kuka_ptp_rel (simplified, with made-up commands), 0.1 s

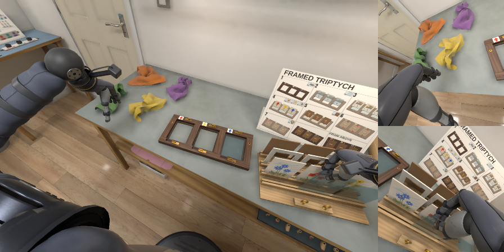R joints 58 80 -66 130 54 -63 51, 456 -300 165, 0 0 -100, 100 10 0, 0, tips 15 40 124, 23 53 125, 7 53 125, -10 40 60, -21 40 54. L joints 0 74 16 123 62 -94 48, 423 436 226, -14 -6 -99, -90 -40 15, 96, tips 15 12 123, 21 -106 124, 4 -106 125, -13 -107 122, -28 -104 102. Torso joints 666. Base. Camera 123 27 614, 62 23 -75, 35 -94 0

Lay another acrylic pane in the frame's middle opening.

R: PTP_REL {A1 3.13, A2 -5.15, A3 -1.36, A4 0.66, A5 -0.35, A6 -6.95, A7 4.27}
R: GRIP(0.3)
R: SET_ring({ring_x 0.0, ring_y 0.4, ring_z -1.0})
R: SET_little({little_x -0.2, little_y 0.7, little_z -1.1})
L: PTP_REL {A1 0.16, A2 0.09, A3 -0.25, A4 -0.21, A5 0.05, A6 0.14, A7 -0.06}
